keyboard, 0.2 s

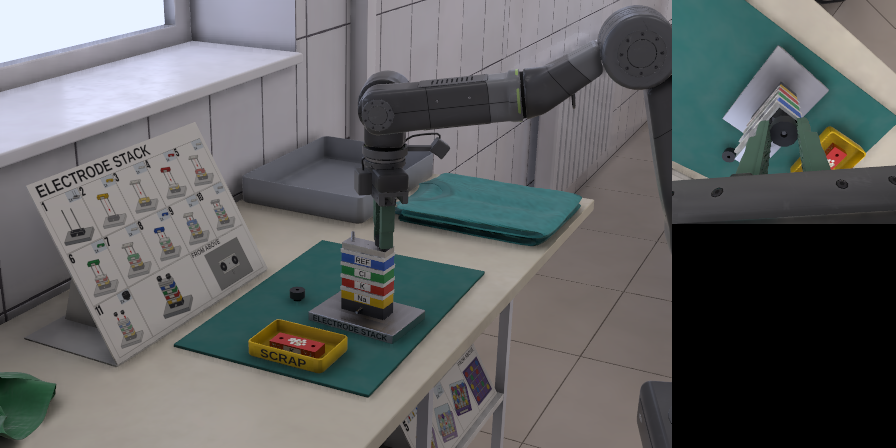R 76 581 1476, 0 100 0, 21 0 -98, 25. Camera 739, 0 35 94, 100 0 0

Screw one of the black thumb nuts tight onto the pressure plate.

> z10
